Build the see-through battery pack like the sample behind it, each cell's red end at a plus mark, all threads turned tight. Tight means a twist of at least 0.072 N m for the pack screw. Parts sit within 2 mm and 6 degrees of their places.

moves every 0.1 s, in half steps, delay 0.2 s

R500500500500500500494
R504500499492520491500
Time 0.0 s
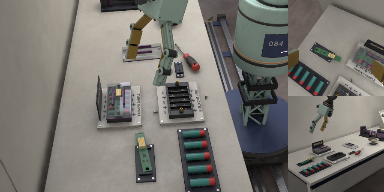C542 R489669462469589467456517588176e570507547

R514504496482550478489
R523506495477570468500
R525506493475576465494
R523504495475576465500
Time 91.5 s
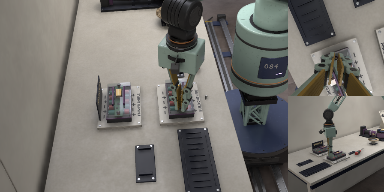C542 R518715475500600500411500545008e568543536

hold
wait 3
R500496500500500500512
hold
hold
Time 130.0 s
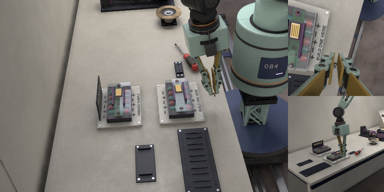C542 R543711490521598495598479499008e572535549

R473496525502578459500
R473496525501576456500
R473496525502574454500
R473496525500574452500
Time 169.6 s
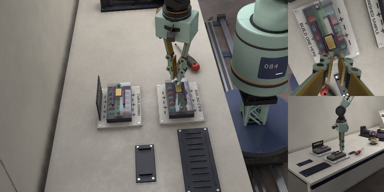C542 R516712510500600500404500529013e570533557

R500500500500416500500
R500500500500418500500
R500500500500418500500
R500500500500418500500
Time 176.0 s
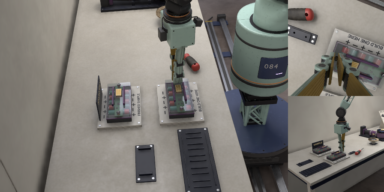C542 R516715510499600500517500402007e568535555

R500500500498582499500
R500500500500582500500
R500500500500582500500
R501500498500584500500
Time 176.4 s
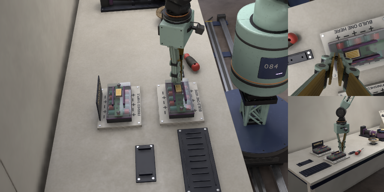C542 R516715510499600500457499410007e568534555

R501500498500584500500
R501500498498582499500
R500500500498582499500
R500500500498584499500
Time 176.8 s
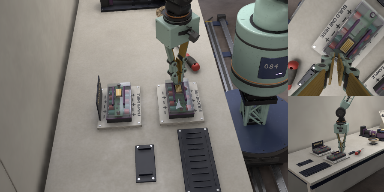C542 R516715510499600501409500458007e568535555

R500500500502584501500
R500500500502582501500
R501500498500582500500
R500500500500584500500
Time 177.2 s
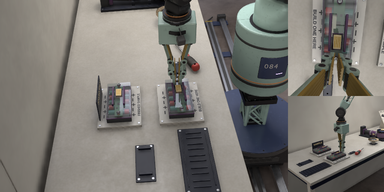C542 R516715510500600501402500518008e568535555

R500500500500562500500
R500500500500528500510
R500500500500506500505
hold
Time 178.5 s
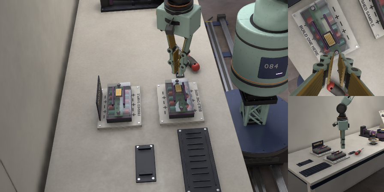C542 R518706513501600503411500545016e574531560

R510504514516414488500
R510504514517414486505
R511504518517416485500
R513504519518416483503
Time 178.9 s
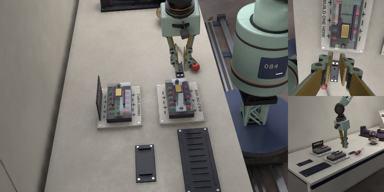C542 R521707517503599516401505486021e573533554

R513504519519418479500
R513504519520418477500
R512506521520418475500
R514506521523420474505
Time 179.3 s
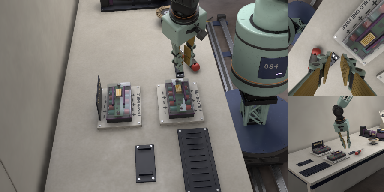C542 R523707520502596528424520438026e573535550

R514506521524422470500
R514506521525422468500
R514508521525424466500
R514508521528426465505
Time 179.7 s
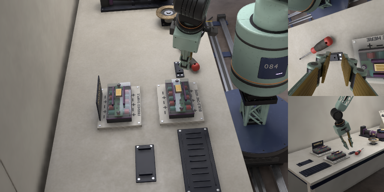C542 R526709525499589545485544411031e573539540

R512506521531428461500
R513504519532428460500
R512504516532430458500
R512504516534432458505
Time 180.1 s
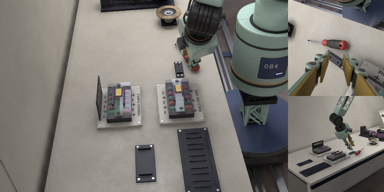C542 R529710530493580559545556430036e573544530

R508506515537434457500
R510506516538436453500
R508506513540440452500
R508504513542442452504
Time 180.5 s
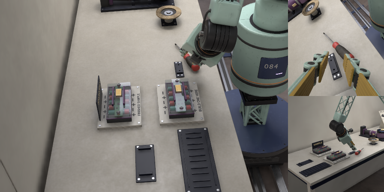C542 R531711533483567572586545478041e574551518

R508504513547446452500
R510506516545452456500
R512520516530472472500
R515528519511490491500
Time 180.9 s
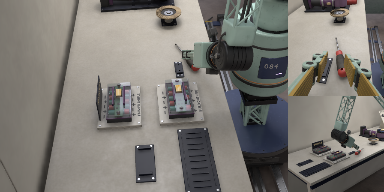C542 R533712536472551581596510527045e576560505

R508522515
hold
hold
hold
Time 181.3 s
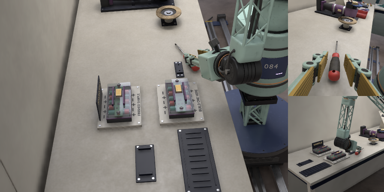C542 R535716539468545583593500536045e576565500

hold
R498522506
R498542512
R497548510500498500500
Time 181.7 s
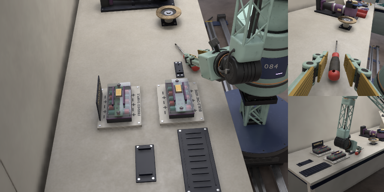C542 R535716539469546583594500535045e576564500

R500538506
R501522503
R499508502
hold
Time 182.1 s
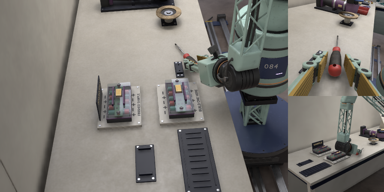C542 R535726541468546583593500536045e573572494

R498500499498500499460
R500500500498500499460
R500500500500500500460
R500498500500500500460
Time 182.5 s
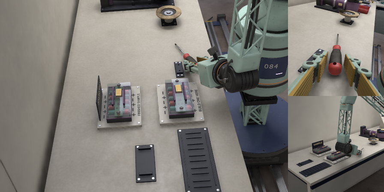C542 R535726541468546583593500536045e572572494

R500500500500500500490
R500500500500500500490
R500500500500500500490
hold
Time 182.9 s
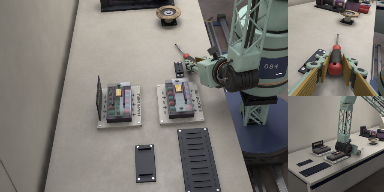C542 R535726541468547583593500536032e572571494

hold
hold
hold
R499470496
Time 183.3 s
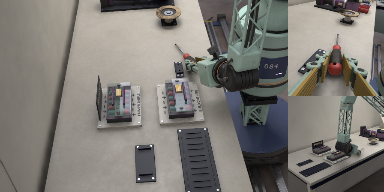C542 R535726541468547582593500536032e573571495

R498440493
R497430495
R497444497
R499468497
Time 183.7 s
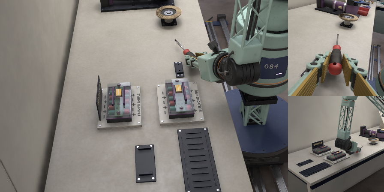C542 R534716540468548582593500536032e576563502

hold
hold
hold
R496480492484512499500
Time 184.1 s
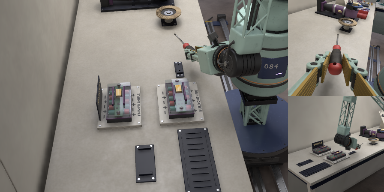C542 R534712540468547583593500536032e577561504

R492460485465522499500
R488450484454528498500
R487450481453526498500
R488448479454526498500
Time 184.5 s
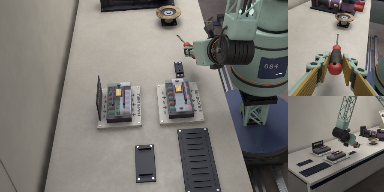C542 R533706537479563575597505523032e577548521

R486444477452526500500
R485444474451528502500
R485442474449528503500
R482438469444528504500
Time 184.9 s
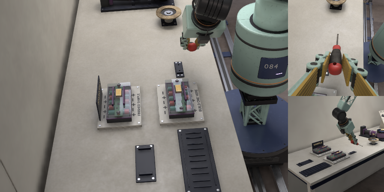C542 R530694532492585552600509501032e583532549

R479436466442528505500
R476434463439528506500
R475436459441528509500
R475436454439528512500
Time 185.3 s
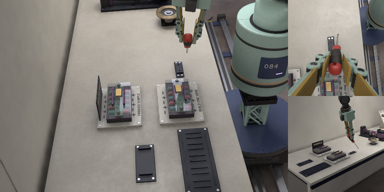C542 R526681525496599514597507476032e594522576

R473446452443528516500
R472460456447528515500
R475478461458524514500
R484504476476514509500
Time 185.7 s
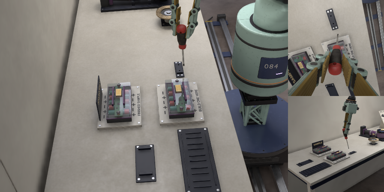C542 R520670516486596475589501455032e608518592

R495522490
hold
R501506498
hold
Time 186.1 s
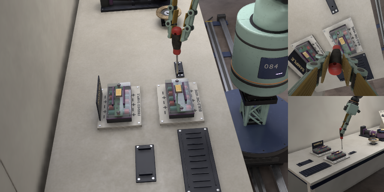C542 R518672512480592466586500449032e608518593

R500502500
R500502500
R498506499
R498508499
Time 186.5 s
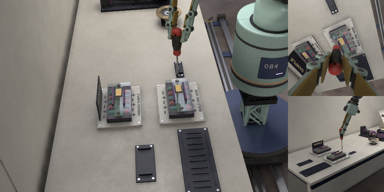C542 R518672512480592466586500449032e608518592

R498510499
R500506500
R500506500
hold
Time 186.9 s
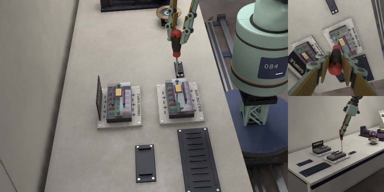C542 R517674512481592466586500449032e606518592

R500504500
hold
R500502500
R500502500
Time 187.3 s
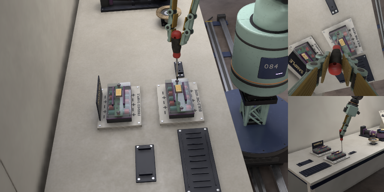C542 R517674512480592466586500449032e606518591

R500504500
hold
hold
R500502500
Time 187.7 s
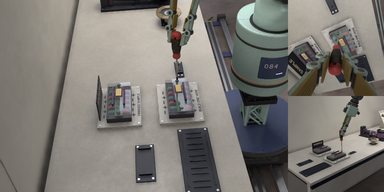C542 R517675512480592466586500449032e605518591

R500504500
R500506500
hold
R500500500
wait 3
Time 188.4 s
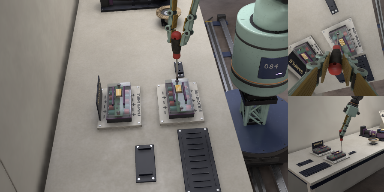C542 R517675512480592466586500449032e605518591

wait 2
R500502500
R500504500
R500506500
hold
R500508500
hold
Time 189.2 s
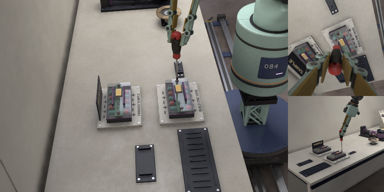C542 R517675512480592466586500449032e605518591

hold
R500500500
hold
hold
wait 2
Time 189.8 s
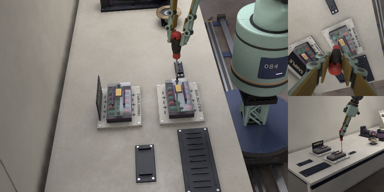C542 R517675512481592466586500449032e605518591

R500500500500500500507
hold
hold
hold
hold
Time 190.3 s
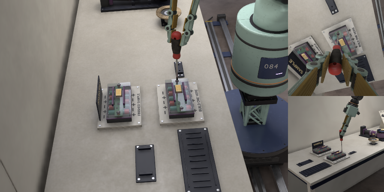C542 R517675512481592466586500450033e605518591

hold
R500506500
R500510500
R501512503
R502514501
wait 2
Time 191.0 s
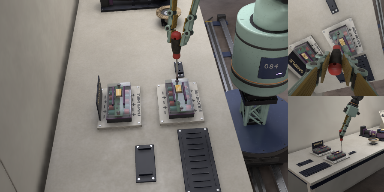C542 R517675512480592466586500449033e605518591

hold
hold
R500508500501502498500
R500508500501504498500
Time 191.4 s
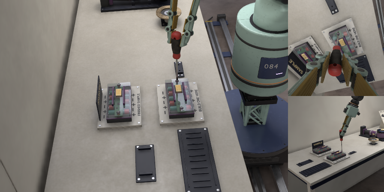C542 R517676512480592466586500449033e605518591

R500508500503504499500
R502508501502504501500
R503508499500506500500
hold
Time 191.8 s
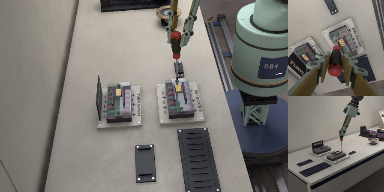C542 R517676512479592467585500447033e605518591

R500508500501504498500
R500506500503504499500
R501506498503506499500
R501506498501506498500
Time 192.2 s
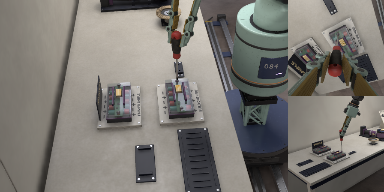C542 R518676512478592467583500444032e606518591

R500506500500504500500
R500506500500504500500
R501506498500504500500
R501506498501504498500
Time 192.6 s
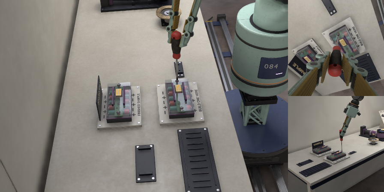C542 R518676512477592468581500441032e606518591

R501504498501504498500
R500504500501506498500
R500504500500506500500
R500504500500504500500
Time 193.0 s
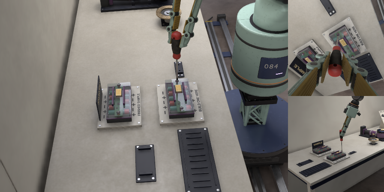C542 R518676512476592469579500438032e606518590

R500504500500504500500
R500504500501506498500
R501504498500506500500
R501504498500504500500
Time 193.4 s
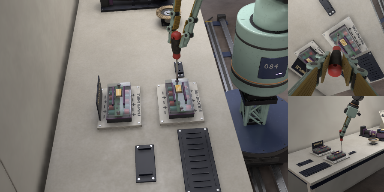C542 R518676512475592470576500435032e607518590

R503504499500504500500
R500504500501504498500
R500504500501506498500
hold
